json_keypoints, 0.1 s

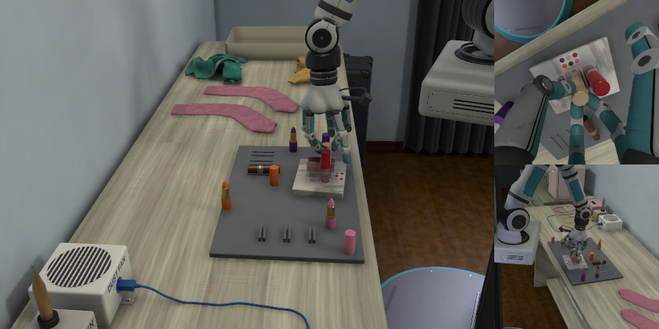R 354 233 885, -11 9 -99, 86 51 -5, 15, tips 0 -16 146, 89 -29 145, 11 14 147, -7 11 144, -89 -29 145. Camera 0 1263 1435, 42 -77 -48, -89 -46 -3
{"arm": {"points": [367.1, 223.0, 1003.4, 339.2, 224.5, 885.4, 369.6, 242.3, 883.7], "thumb": [0.0, -16.0, 146.3], "index": [89.0, -28.9, 144.7], "middle": [10.7, 14.2, 146.7], "ring": [-7.5, 10.9, 144.3], "little": [-89.5, -29.3, 144.8]}}

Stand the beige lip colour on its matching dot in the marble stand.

{"arm": {"points": [367.1, 222.8, 999.8, 345.9, 228.2, 881.4, 363.3, 238.4, 880.5], "thumb": [0.0, -9.3, 142.8], "index": [89.0, -29.0, 144.6], "middle": [5.8, 5.2, 141.8], "ring": [-6.7, 10.0, 143.8], "little": [-89.6, -29.4, 144.7]}}
